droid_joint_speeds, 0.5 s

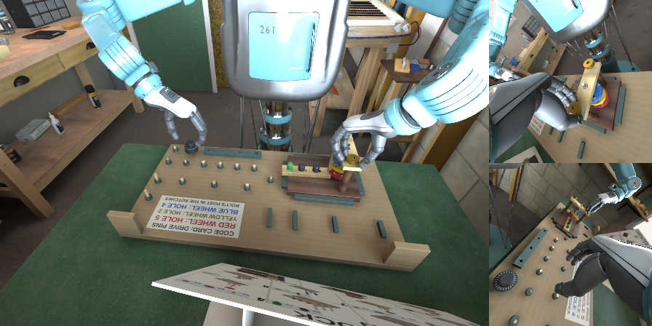R joints 71 62 -78 104 103 -55 -48, 436 -222 940, 0 0 -100, 18 98 0, 52, tips 15 13 124, 24 80 125, 7 80 125. L joints 90 33 -100 67 128 -81 -102, 485 177 946, 1 0 -100, 63 78 1, 28, tips 16 -26 124, 25 -69 125, 6 -69 126. Torso joints 343. Base. Camera 925 5 1306, -74 -12 -66, -14 99 -3

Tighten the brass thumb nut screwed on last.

[0.00, 0.00, 0.00, 0.00, 0.00, 0.00, 0.00, 0.45, 0.000, 0.000, 0.000, 0.000, 0.000, 0.000, 0.000, 0.000, 0.000, 0.28, 0.53, -0.41, 0.95, -0.46, 1.37, 1.93, 0.69, 0.000, 0.002, 0.000, -0.002, 0.001, -0.001, 0.000, -0.001, -0.002, -0.001, 0.000, 0.000, 0.000]
